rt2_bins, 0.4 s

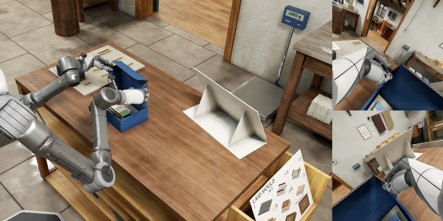R 691 -118 203, 69 55 -46, 63 -78 1, 0, tips 17 43 134, 25 61 136, 6 58 135, -11 58 130. L 697 130 202, 67 -58 -46, -66 -75 -1, 0, tips 17 -43 134, 25 -60 137, 7 -58 135, -11 -56 130. Base. Camera -164 -1187 1189, 54 56 -63, 75 -67 5

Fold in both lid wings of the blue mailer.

0 128 124 128 129 130 137 255 129 116 133 129 135 131 128 132 129 128 127 127 129 133 127 129 129 120 255 126 141 132 130 117 133 128 126 128 128 127 128 128 128 128
